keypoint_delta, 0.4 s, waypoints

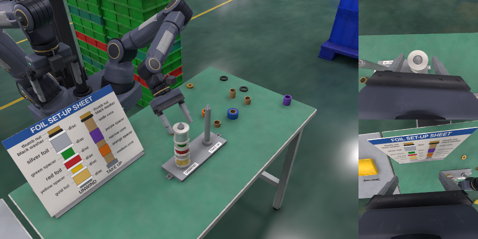R -370 485 749, 0 100 0, 68 0 73, 110. L -27 691 804, 45 71 -54, -77 1 -63, 74. Base. Camera 1699, -3 64 77, 100 4 0

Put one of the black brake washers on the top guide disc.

R500500500500500500500500500 L493492545511500502504501510 B500500500
